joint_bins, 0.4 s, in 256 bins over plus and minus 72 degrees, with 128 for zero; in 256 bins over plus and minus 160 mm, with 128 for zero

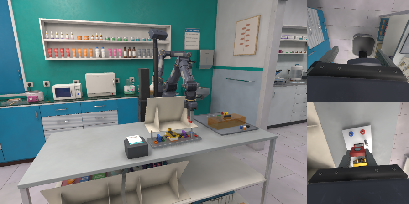R joints 90 29 -10 71 9 60 -102, 9 -724 149, 1 0 -100, 0 -100 0, 39. L joints -19 14 4 87 -19 87 26, 419 151 385, 0 0 -100, 0 -100 0, 110. Torso joints 574. Base. Camera -527 -1747 537, 25 94 -23, 97 -26 -1

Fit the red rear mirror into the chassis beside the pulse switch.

134 140 131 128 131 116 117 77 128 128 128 128 128 128 128 255 128 128 128 128
